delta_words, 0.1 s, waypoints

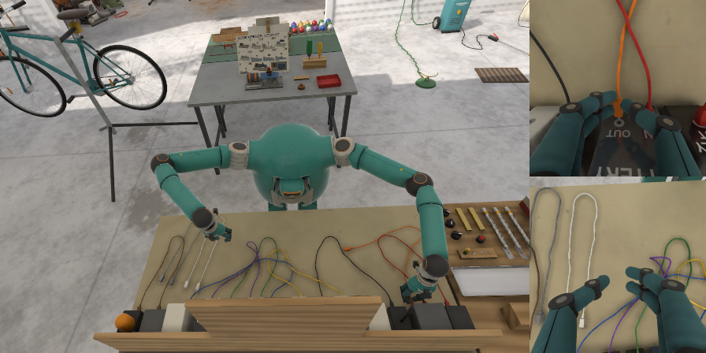R -287 1044 614, 7 97 22, 100 -6 -4, 22, tips 0 -20 146, 12 19 147, -12 19 146. L 435 1128 368, -7 99 -8, 99 6 -12, 5, tips 0 12 145, 12 -9 146, -12 -11 147. Base. Camera 2038, -7 74 67, 100 10 0

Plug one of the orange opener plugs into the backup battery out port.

R right 0 close 1t500501500i500499500m500500500 L down 2 near 12 tipaway 0 close 5t500481490i500515493m500517492 B500501500
